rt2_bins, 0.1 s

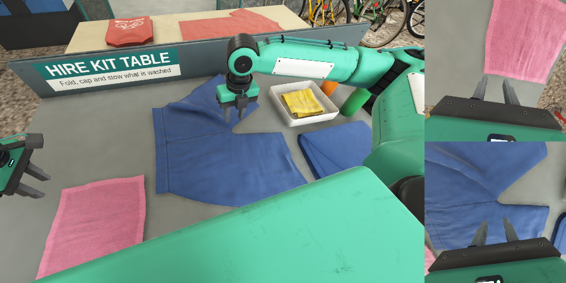R 480 -218 117, 0 -1 -100, -5 -100 1, 36. L 414 332 121, -1 0 -100, -99 11 1, 36. Base. Camera 123 -23 544, 55 -18 -82, -32 -95 0

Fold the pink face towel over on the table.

0 124 140 128 129 128 140 171 127 128 127 128 128 128 172 128 128 128
